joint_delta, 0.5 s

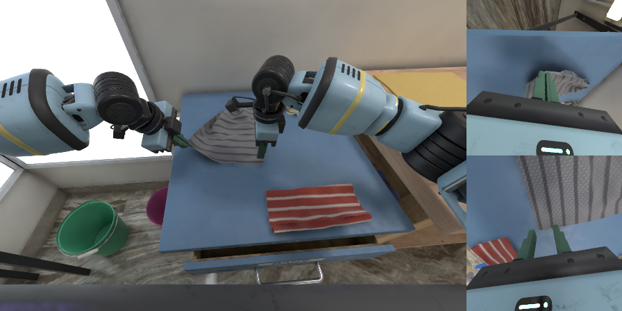R joints 110 21 -80 89 -100 96 -22, 541 -78 176, 0 0 -100, 100 -4 0, 34. L joints 115 46 -88 110 77 -65 -29, 550 141 191, 30 -31 -90, 94 -3 33, 1. Torso joints 357. Base. Head 0 52. Camera 206 0 572, 62 0 -79, 0 -100 0

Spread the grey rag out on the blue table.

R483482489472486482491500 L500500500500501500500499 B500500500
